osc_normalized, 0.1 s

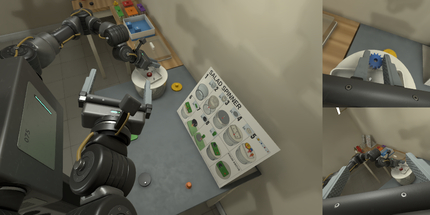R 387 -52 519, 27 96 -7, 91 -28 -31, 110. L 579 379 165, 78 14 -61, 19 -98 1, 25. Camera 395 -358 818, 16 56 -81, 96 -29 -2

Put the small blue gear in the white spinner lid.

[0.000, 0.000, 0.000, 0.000, 0.000, 0.000, -1.00, -0.020, -0.014, -0.007, -0.001, -0.004, 0.044, 1.00]
